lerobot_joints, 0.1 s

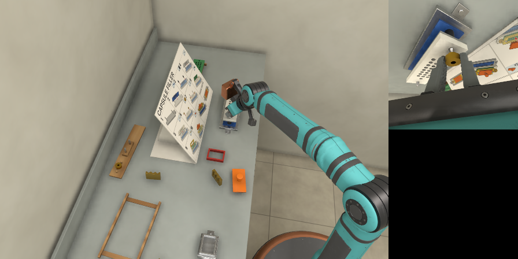R joints 68 -3 108 8 46 -16, 330 -610 88, 27 -41 -87, 83 55 0, 23. Base. Camera 550 378 1185, -4 -64 -77, -100 6 1
{"j1.pos": 68.2, "j2.pos": -2.8, "j3.pos": 108.1, "j4.pos": 8.2, "j5.pos": 46.1, "j6.pos": -15.9, "grip.pos": 21, "forward.pos": 0.0, "left.pos": 0.0, "turn_left.pos": 0.0}

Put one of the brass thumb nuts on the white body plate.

{"j1.pos": 68.3, "j2.pos": -2.7, "j3.pos": 108.6, "j4.pos": 8.4, "j5.pos": 45.5, "j6.pos": -16.3, "grip.pos": 12, "forward.pos": 0.0, "left.pos": 0.2, "turn_left.pos": 0.0}
